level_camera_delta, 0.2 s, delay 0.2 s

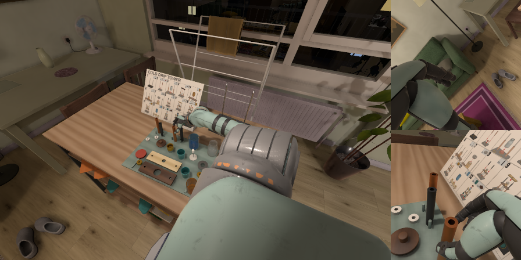R -105 596 582, -52 84 -16, -30 -1 95, 17, tips 13 18 104, 13 60 105, 5 37 63. L -562 171 -151, 0 100 0, 89 0 -45, 81, tips 13 10 103, 18 -89 104, 3 -90 105. Base. Head -63 46. Camera 698, 0 72 70, 100 0 0

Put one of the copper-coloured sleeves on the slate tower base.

R500500500500500500489t500508500i500493500m500500500 L500500500500500500500 B500500500 E501500
